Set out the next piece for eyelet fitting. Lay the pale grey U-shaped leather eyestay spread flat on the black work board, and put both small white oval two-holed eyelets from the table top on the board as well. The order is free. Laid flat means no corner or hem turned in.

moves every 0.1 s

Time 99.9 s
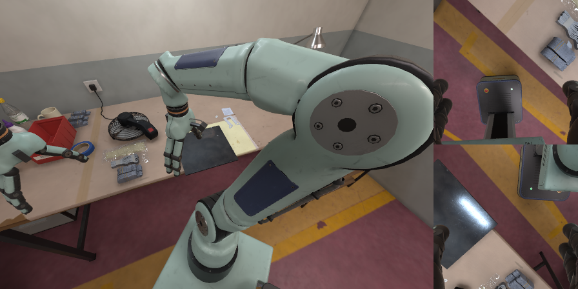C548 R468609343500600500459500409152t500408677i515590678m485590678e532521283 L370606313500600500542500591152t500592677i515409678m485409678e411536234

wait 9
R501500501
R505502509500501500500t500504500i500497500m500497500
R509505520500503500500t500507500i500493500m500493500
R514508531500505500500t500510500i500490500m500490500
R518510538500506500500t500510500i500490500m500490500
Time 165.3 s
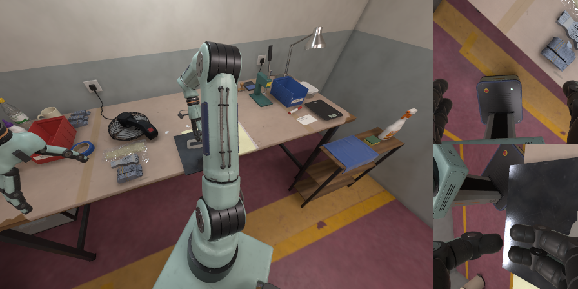C548 R478640386519582446472557577007t500484658i515514660m485514660e497538354 L370606313500600500542500591152t500592677i515409678m485409678e411536234

hold
R496505509505503500500t500496500i500504500m500504500
R493510519510506500500t500493500i500507500m500507500
R491514525514508500500t500490500i500510500m500510500
R491515527515509501500
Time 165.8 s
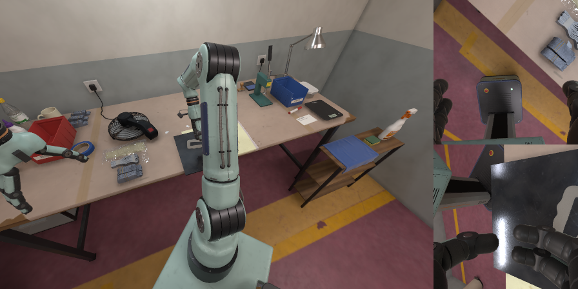C548 R475644393516588455478548585019t500478658i515520660m485520660e496538354 L370606313500600500542500591152t500592677i515409678m485409678e411536234

R490515528516510501500
R490515529516511502500
R490515529516511503500
R491516529516511503500t500500501
R491516528516511503500
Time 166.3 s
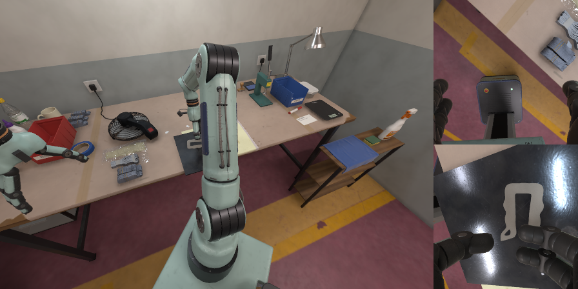C548 R470653409508597478495523597028t500474658i515524660m485525660e496539355 L370606313500600500542500591152t500592677i515409678m485409678e411536234

R490515527515511504500
R491513525514509504500
R493511521512508504500
R496506512507505503500
hold
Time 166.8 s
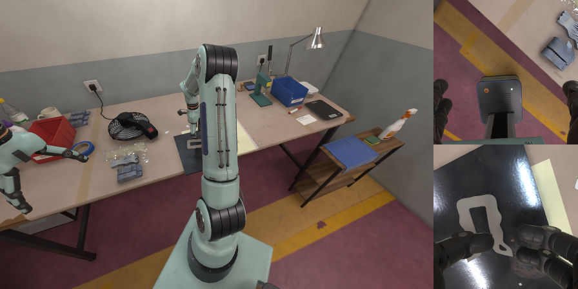C548 R466659421500600497510503600028t500474659i515524660m485525660e496539355 L370606313500600500542500591152t500592677i515409678m485409678e411536234

R500500500
hold
R500501499501499500500
R499510494500494500500
R499519489500488500500
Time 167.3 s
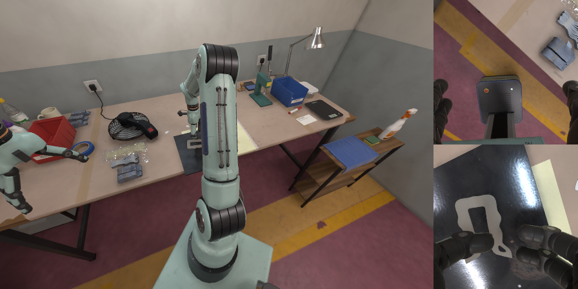C548 R466661420500600498506502600028t500474659i515524660m485525660e496539355 L370606313500600500542500591152t500592677i515409678m485409678e411536234

R499523488500487500500
R499521490500490500500
R499517494500494500500
R500513498
R500507500
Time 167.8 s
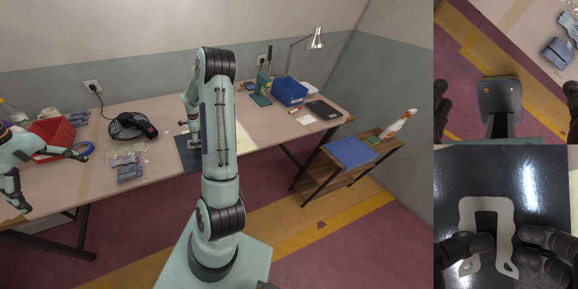C548 R465670416500600498491502600027t500474659i515524659m485524659e495542358 L370606313500600500542500591152t500592677i515409678m485409678e411536234

hold
Ri500501501
Rm500501501
Rt500501500i500500501m500500501
Rt500505500i500496501m500496501
hold
Ri500496501m500496501
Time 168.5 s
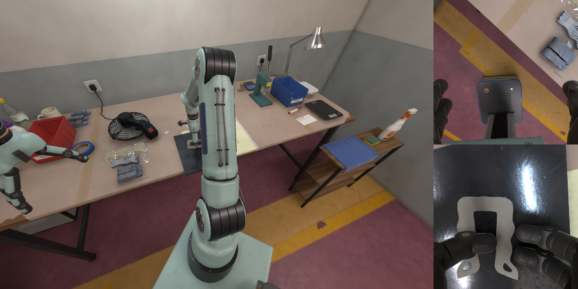C548 R465670417500600499491501600020t500478658i515521659m485521659e495542358 L370606313500600500542500591152t500592677i515409678m485409678e411536235

Rt500499501i500501501m500501501
Rt500500499i500499500m500499500
Rt500502498i500498499m500498499
Rt500503498i500497499m500497499
Rt500503499
Ri500498500m500498500
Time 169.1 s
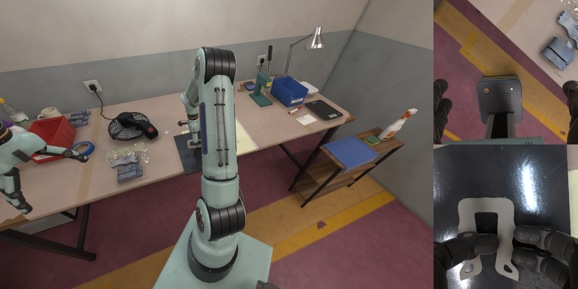C548 R465671417500600499491501600015t500481656i515519658m485519658e495542358 L370606313500600500542500591152t500592677i515409678m485409678e411536235

Rt500502500i500498500
Rm500498501
Rt500502500i500498501
Ri500498501m500498501
Rt500502500
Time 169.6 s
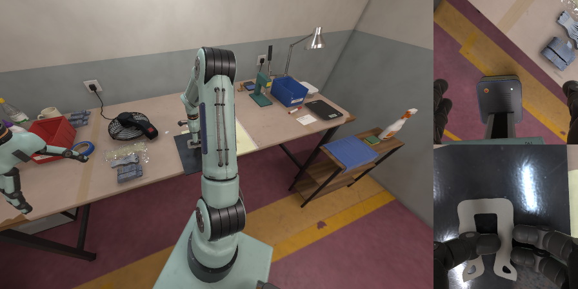C548 R465671417500600499491501600011t500483657i515517658m485517658e495542358 L370606313500600500542500591152t500592677i515409678m485409678e411536234

hold
Rt500499501i500500501m500500501
Rt500497502i500501502m500501502
hold
Rt500498501
hold
hold
R500502499
R501500499t500500501
hold
Rt500501500
hold
R500501499i500499500m500499500
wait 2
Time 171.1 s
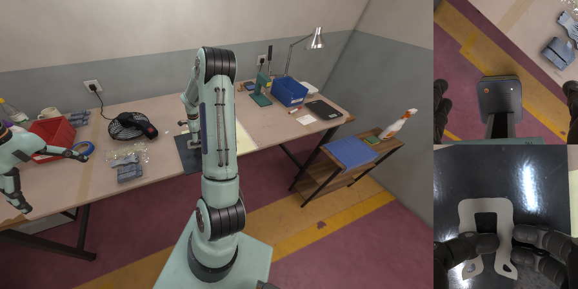C548 R465670416500600499491502600013t500481659i515517660m485517660e495542358 L370606313500600500542500591152t500592677i515409678m485409678e411536234

Re506502502
Re510503503
Re511503504
Re510503504
Re511503504
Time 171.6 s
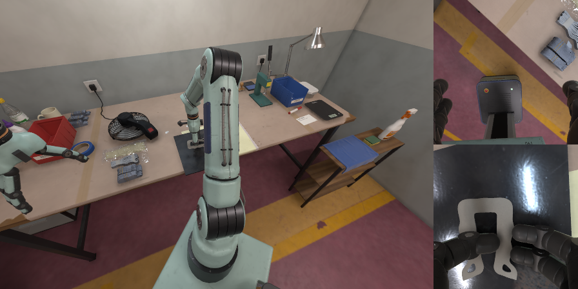C548 R465670416500600498491502600013t500481659i515517660m485517660e499543359 L370606313500600500542500591152t500592677i515409678m485409678e411536234

Re511504504
Re511504504
Re511504503
Re511505504
Re511505504
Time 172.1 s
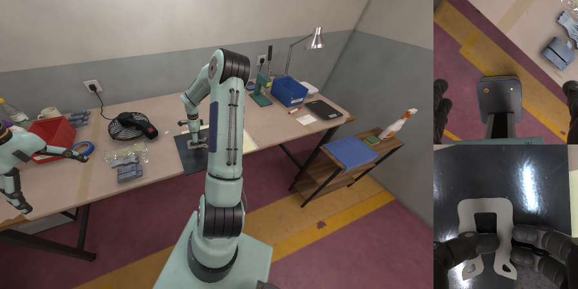C548 R465670416500600498491502600013t500481659i515517660m485517660e505545361 L370606313500600500542500591152t500592677i515409678m485409678e411536234

Re511505504
Re512506504
Re512506504
Re512506504
Re512507504
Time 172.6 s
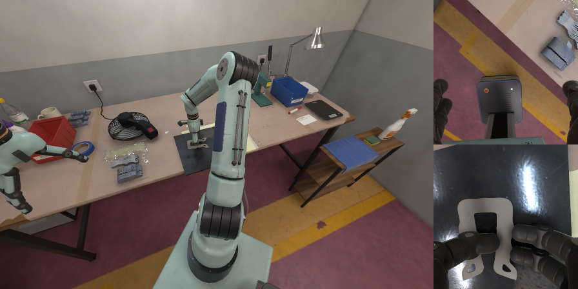C548 R465670416500600498491502600013t500481659i515517660m485517660e511547363 L370606313500600500542500591152t500592677i515409678m485409678e411536234

Re513508504
Re513508505
Re513508505
Re513509505
Re513510505
